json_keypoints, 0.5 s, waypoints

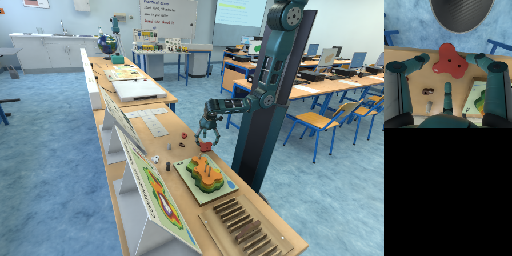R 208 -219 840, -1 0 -100, 82 58 0, 84, tips 0 -51 153, 43 25 152, -44 25 152. Base. Camera 1022 148 1407, -76 -43 -49, -53 85 7
{"arm": {"points": [209.1, -219.5, 960.2, 166.0, -249.4, 840.4, 250.8, -189.2, 840.0], "thumb": [0.0, -50.8, 152.6], "index": [43.1, 24.9, 152.2], "middle": [-43.7, 25.2, 152.4]}, "base": [0.0, 0.0, 0.000]}

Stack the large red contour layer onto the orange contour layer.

{"arm": {"points": [208.9, -219.5, 934.2, 170.8, -246.0, 814.3, 246.0, -192.6, 814.1], "thumb": [0.0, -43.1, 152.5], "index": [36.1, 20.1, 152.1], "middle": [-36.7, 20.5, 152.3]}, "base": [0.5, 0.0, -0.001]}
